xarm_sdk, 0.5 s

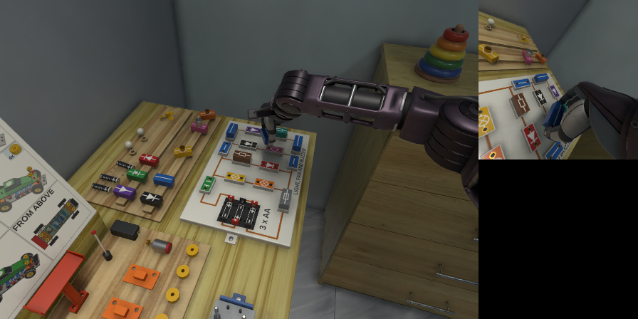R 576 -493 108, 0 0 -100, 67 -74 0, 26, tips 12 13 104, 13 67 105, 5 38 53, -8 35 47, -18 35 43. Base. Camera 350 24 568, 36 -62 -70, -85 -52 2
arm.set_servo_cartesian([575.8, -492.6, 108.3, -179.7, -0.1, 42.3])
arm.set_gripper_position(279)
arm.move_thumb(12.5, 13.0, 104.3)
arm.move_index(12.7, 66.5, 105.1)
arm.move_middle(5.1, 37.6, 52.5)
arm.move_ring(-8.0, 35.4, 47.3)
arm.move_little(-18.2, 34.8, 43.1)
base.move(0.0, 0.0, 0.0)

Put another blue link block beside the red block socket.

arm.set_servo_cartesian([576.2, -494.0, 107.2, -179.6, -0.1, 42.2])
arm.set_gripper_position(117)
arm.move_thumb(13.3, 25.5, 102.3)
arm.move_index(13.7, 54.2, 103.3)
arm.move_ring(-8.1, 34.7, 47.7)
arm.move_little(-17.9, 34.8, 43.0)
base.move(0.6, 43.0, -4.3)
